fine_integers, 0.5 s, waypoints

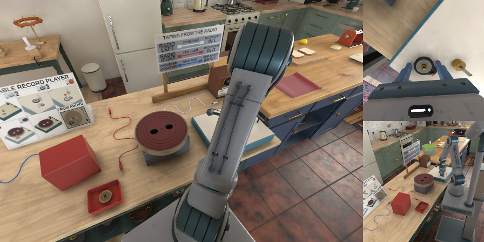R 298 -340 82, 1 -1 -100, 64 -77 1, 64. Base. Camera -9 106 735, 57 -37 -73, -55 -84 0
29841,-33993,8157,29495,10585,42,6370,0,0,0

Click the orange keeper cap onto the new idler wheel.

27171,-36803,12482,29502,10587,34,3170,-1,1,0
